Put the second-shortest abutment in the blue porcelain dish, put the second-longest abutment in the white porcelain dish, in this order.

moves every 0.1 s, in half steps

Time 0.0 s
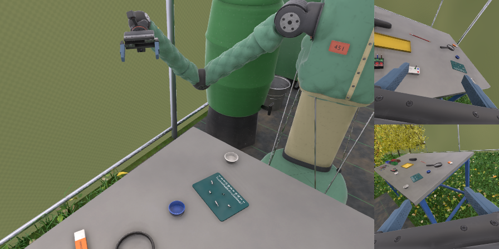C537 R459594474511529405401504489110e522668580 L620593338411532468459476588110e789611369

R502496502 L502498502
Re497490515
Re495476538
Re492466554
Re493460558
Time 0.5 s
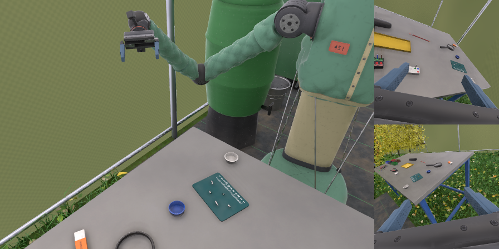C537 R459594474511529405401504489110e521664587 L620593338411532468459476588110e789611369

Re492458554
Re494458552
Re494458550
Re493456548
Re494456544
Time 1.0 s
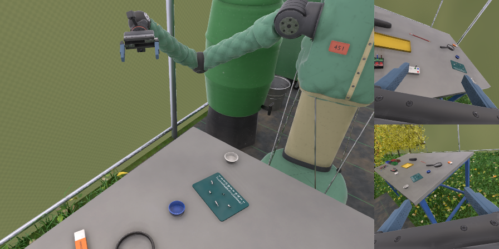C537 R459594474511529405401504489110e520653601 L620593338411532468459476588110e789611369

hold
hold
hold
R504496499
hold
L504496501
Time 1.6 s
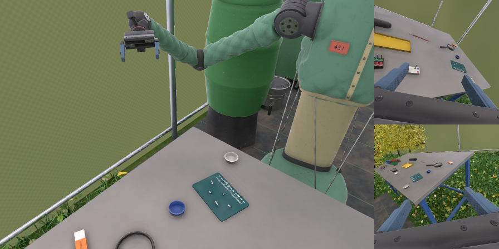C537 R460594474511529405401504489110e520650604 L620593338411532468459476588110e789611369

R507498493500498502460
R522504465502494502460
R538510435507490503460e467466490
R549512415509488504460e457454486
R555516406509488506460e449448479
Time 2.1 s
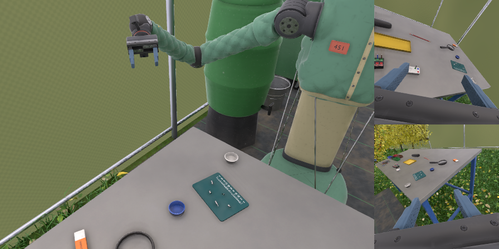C537 R465596464516532407401503484070e514645602 L620593338411532468459476588110e789611369

R554516404507486505460e446446474
R556516403507486505476
R556516403509486504500
R556514410509486504500
R548510421507488505500
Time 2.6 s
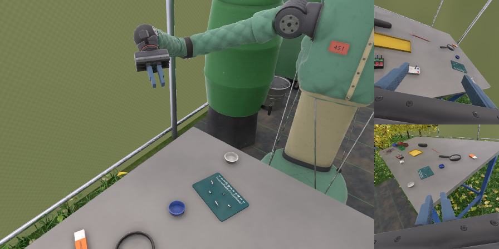C537 R480601436527541413404500471017e500628594 L620593338411532468459476588110e789611369

R540510433505490505500e452426465
R536508442505492503500e458432463
R532508447505492503500e466462454
R531506449505492503500e481522432
R531506449504492501500e491564414
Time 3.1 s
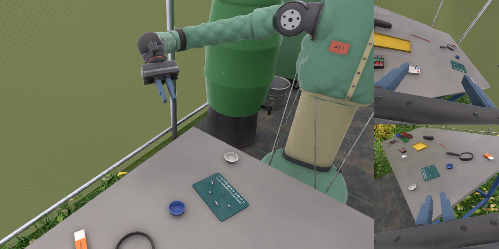C537 R489605420532547418407499463017e491618583 L620593338411532468459476588110e789611369

R535508440505492503500e499588392
R545512426507490505500e497576378
R551514415507488505500
R552514410507488505500
R555518408509486504500
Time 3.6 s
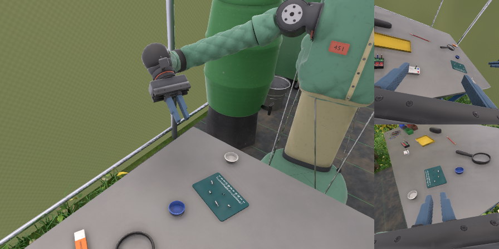C537 R500609399539553424411498454017e490633555 L620593338411532468459476588110e789611369

R554522410509486504500
R555528408507486505500
R551534408507488507500
R548538413509488506500
R549544415509486504500
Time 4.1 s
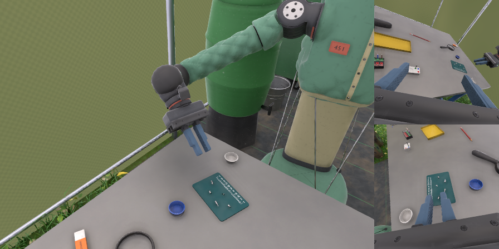C537 R513618375545560434418499443017e492638525 L620593338411532468459476588110e789611369

R547546419507486505500
R540544433507490505500e530520413
R528534454505494503500
R514516479502496502500
hold
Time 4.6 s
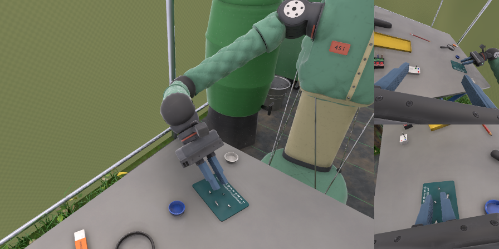C537 R522628359549565442424500435017e497641507 L621593337411532468459476588110e790611370

hold
hold
hold
hold
R501496504
R499494504
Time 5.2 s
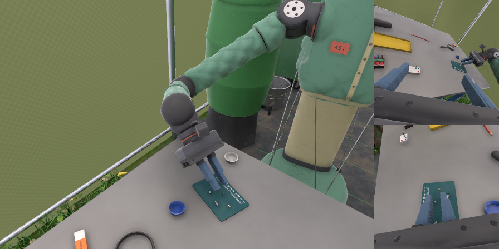C537 R522628359549565442424500435017e497641507 L621593338411532468459476588110e790611370

hold
R500496502
hold
hold
R509500486
R522504465
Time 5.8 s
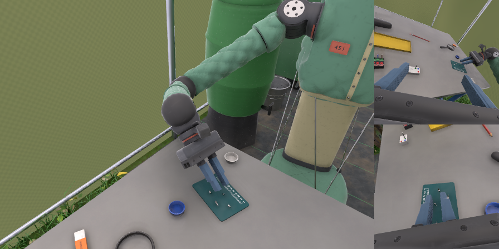C537 R523628357549565442424500435017e497641506 L621593338411532468459476588110e790611370

R528514458
R524524465
R516526478
R505526493
R500518500
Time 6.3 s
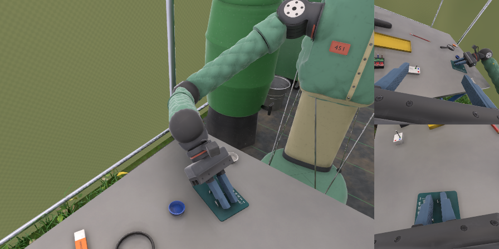C537 R527635350549565442424500435017e501644500 L621593338411532468459476588110e790611370

R500506502
L498498502
hold
R500496502500500500483
hold
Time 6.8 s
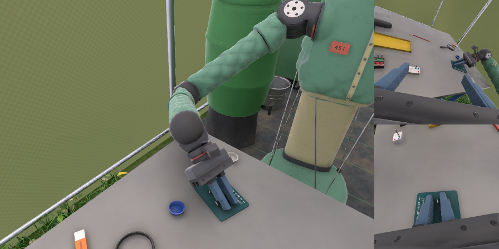C537 R528635350549565442424500435005e501644500 L621593338411532468459476588110e789611370

hold
hold
R498496502 L500496502
R496480503500504500500
R494458501500508500500
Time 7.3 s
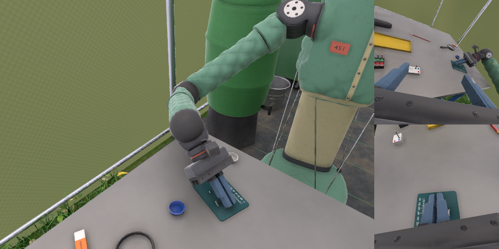C537 R527633350548565442423500437004e501644500 L620593337411532468459476588110e790611370

R472448501498518500500
R445454503498528498500
R425472502498534498500
R417490502498534498500
R419498502498532500500e498504513
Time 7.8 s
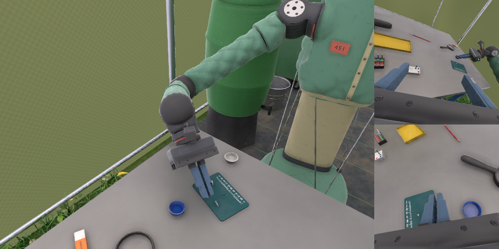C537 R511626350532564430409500459004e497640504 L621593337411532468459476588110e790611370

R427500502498528500500e500504508
R458500502498518500500
R482496502
hold
hold
hold
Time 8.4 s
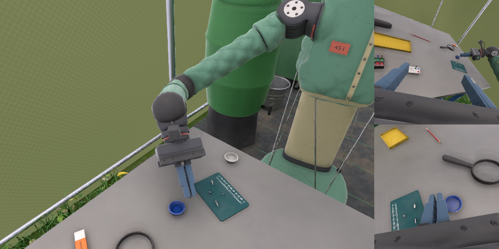C537 R503626349524564427405500469004e496640506 L620593337411532468459476588110e789611370

hold
hold
R502496502
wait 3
R479502496
R461510489
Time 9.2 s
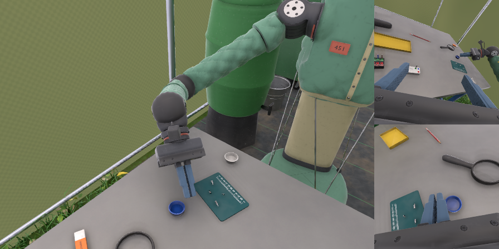C537 R503626349524564427405500469004e496640506 L621593337411532468459476588110e790611370

R461522489
R475532495
R485532499
R494524501 L501496504
R500512502
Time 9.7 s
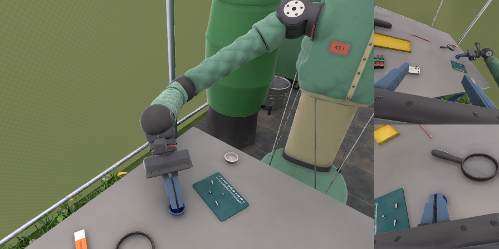C537 R495634347524564427405500469004e497641506 L620593338411532468459476588110e790611370

hold
hold
hold
R500496502500500500510
R500496502500500500505
hold
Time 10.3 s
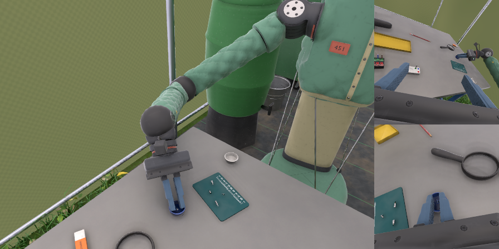C537 R495634347524564427405500469012e497641506 L620593338411532468459476588110e790611370

hold
hold
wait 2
R501476504
R504458509
R514452532502504500500
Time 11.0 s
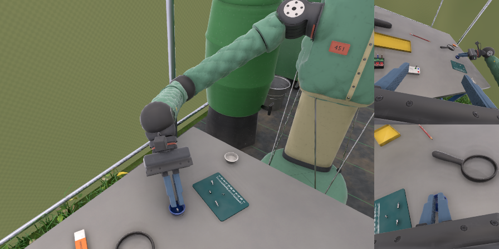C537 R496630348524564427405500469007e496640506 L620593338411532468459476588110e790611370

R525464556502508502500
R533480577502510502500
R537494584504510501500e493510567
R533504577504508499500
R528506562504506499500
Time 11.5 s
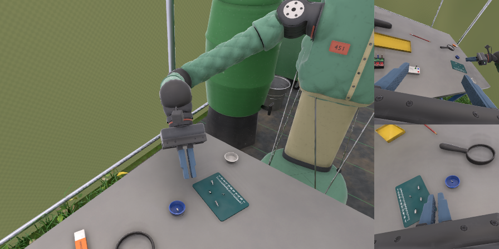C537 R504626366517566427403499477007e493639522 L621593338411532468459476588110e790611370

R518502537502504500500
hold
hold
hold
hold
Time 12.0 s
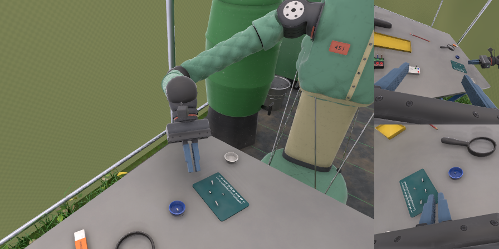C537 R506627370516567427402500479007e492639526 L620593338411532468459476588110e789611369

hold
R528500499500500500510
R554506495500502500500
R560520494
R550528494
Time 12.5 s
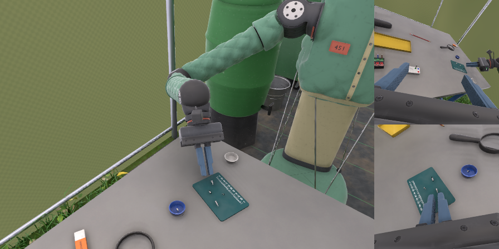C537 R515630369515567427402500480007e494642525 L621593338411532468459476588110e789611370

R528532497
R515530501
R503518504
hold
hold
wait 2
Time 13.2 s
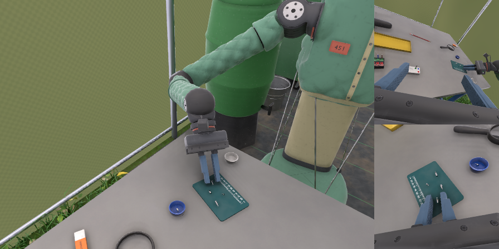C537 R518636368515567427402500479017e496645525 L621593338411532468459476588110e789611370

hold
R500498502500500500483
hold
hold
hold
R500486502
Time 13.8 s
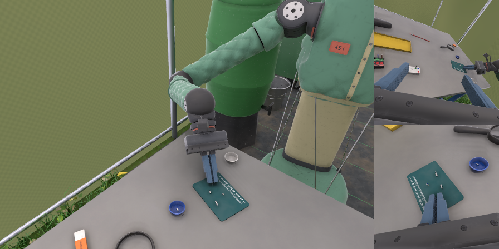C537 R518636369515567427402500479004e496645525 L620593338411532468459476588110e789611370

R500470502
R503454514
R507450533
R511458555502500502500
R516478572
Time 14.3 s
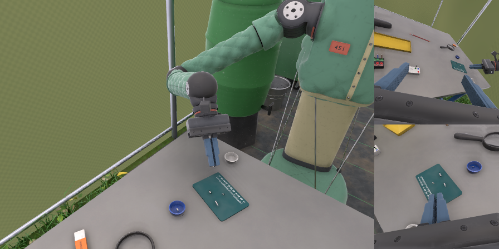C537 R519626375515567427402500480004e493640528 L620593338411532468459476588110e789611370

R515494575502498500500
R513500565
R508500543502498500500
R504498520
hold
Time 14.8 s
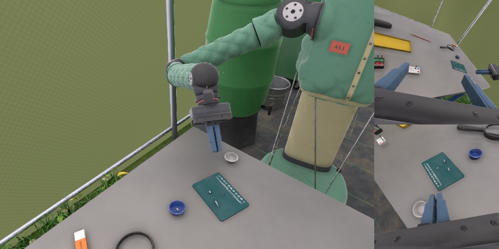C537 R522626388515568428402500479004e491637541 L620593338411532468459476588110e789611370

hold
hold
hold
R520500508
R539504513
R549508513
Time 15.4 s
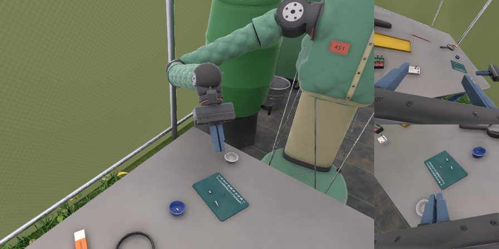C537 R525627389515568428402500479004e491638542 L620593338411532468459476588110e789611370

R549512513
R536520509
R522528506
R511528504
R505522503
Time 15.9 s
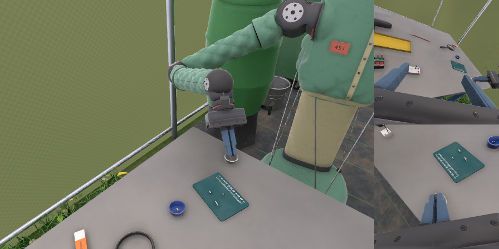C537 R534633391515568429402500479004e493641543 L620593338411532468459476588110e789611369

hold
R500502502
R500498502
hold
R500498502500500500510
R500496502500500500505
hold
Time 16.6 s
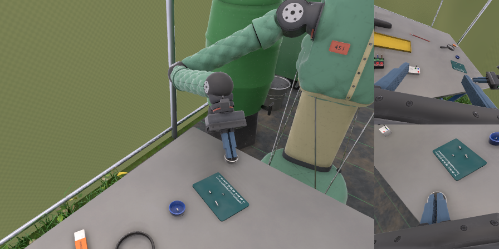C537 R534635391516568429402500479007e493642544 L620593338411532468459476588110e789611370

hold
hold
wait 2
R500482502
R500464508
R495456527
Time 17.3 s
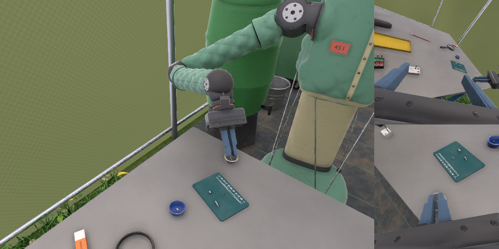C537 R533631391515568429402500479007e493640543 L620593338411532468459476588110e789611369

R491458547
R487466558
R491476557
R493486538 L500498502
hold
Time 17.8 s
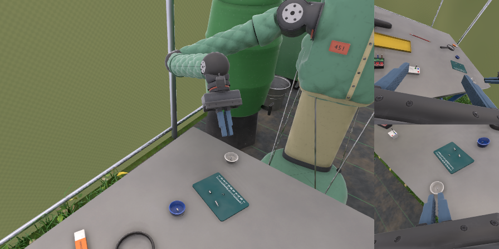C537 R531624404515568428402500479007e489632555 L621593338411532468459476588110e790611370

hold
hold
R500496502
hold
R501496504
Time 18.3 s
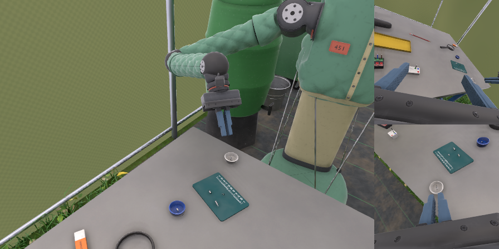C537 R531624403516568429402500479007e489632556 L620593338411532468459476588110e789611369

hold
hold
hold
R497476517500500500540
R494454534500500500540
R492440544500500500540
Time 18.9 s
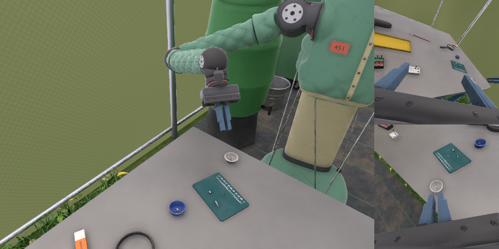C537 R530620407515568429402500479013e488628559 L620593338411532468459476588110e789611369

R493438546500500500540
R492444542500500500540
R494456534500500500540
R497474517500500500536
hold
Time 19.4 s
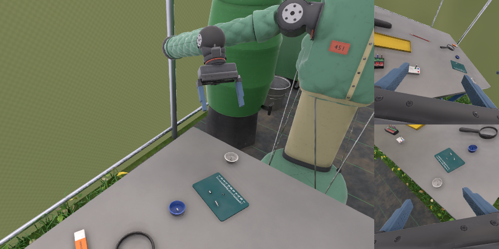C537 R528608416515568429402500479110e486618566 L620593338411532468459476588110e789611370

hold
hold
hold
hold
R503498504
hold
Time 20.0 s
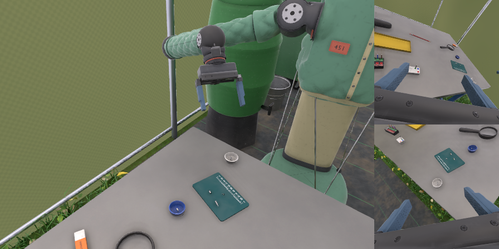C537 R528608416515568429402500479110e486618567 L620593338411532468459476588110e789611369

R502498502
hold
hold
hold
hold
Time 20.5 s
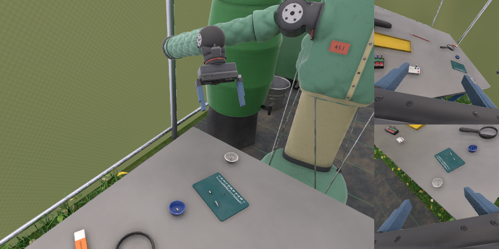C537 R528608416515568429402500479110e486618567 L620593338411532468459476588110e789611369

hold
hold
hold
hold
hold
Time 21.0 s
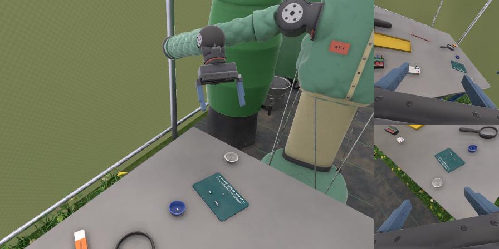C537 R528608416515568429402500479110e486618567 L620593338411532468459476588110e789611369

done
